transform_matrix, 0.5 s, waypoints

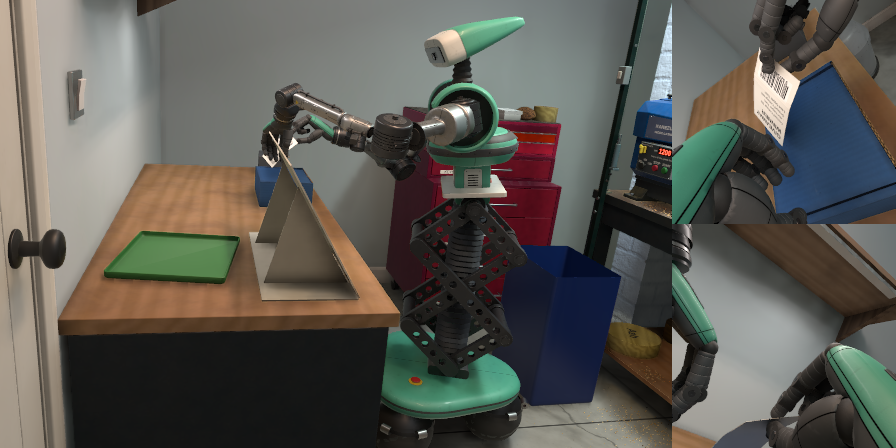R 565 92 1038, 83 30 -47, 48 4 87, 0, tips 15 34 123, 17 50 124, 7 43 71, -10 40 63, -21 40 57. L 563 216 988, -1 0 -100, -48 87 1, 30, tips 15 -24 124, 21 -70 126, 4 -69 125, -12 -70 122, -28 -72 109. Base. Camera 170 1885 1303, 12 -95 -28, -99 -15 8
right matrix: -0.279 0.483 0.830 0.565 0.954 0.038 0.299 0.092 0.113 0.875 -0.471 1.038; gripper: 0.000; thumb: 0.015 0.034 0.123; index: 0.017 0.050 0.124; middle: 0.007 0.043 0.071; ring: -0.010 0.040 0.063; little: -0.021 0.040 0.057
left matrix: -0.875 -0.485 -0.007 0.563 -0.485 0.875 0.004 0.216 0.004 0.007 -1.000 0.988; gripper: 0.030; thumb: 0.015 -0.024 0.124; index: 0.021 -0.070 0.126; middle: 0.004 -0.069 0.125; ring: -0.012 -0.070 0.122; little: -0.028 -0.072 0.109
base: 0.000 0.000 0.000

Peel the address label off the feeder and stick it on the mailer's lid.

right matrix: -0.211 0.501 0.839 0.563 0.964 -0.035 0.263 0.089 0.161 0.865 -0.475 1.032; thumb: 0.015 0.036 0.123; index: 0.017 0.049 0.124; middle: 0.007 0.044 0.068; ring: -0.010 0.040 0.062; little: -0.021 0.040 0.056
left matrix: -0.870 -0.493 -0.011 0.563 -0.493 0.870 0.002 0.217 0.009 0.007 -1.000 0.988; index: 0.021 -0.069 0.125; middle: 0.004 -0.069 0.126; little: -0.028 -0.073 0.109
base: 0.000 0.000 -0.001
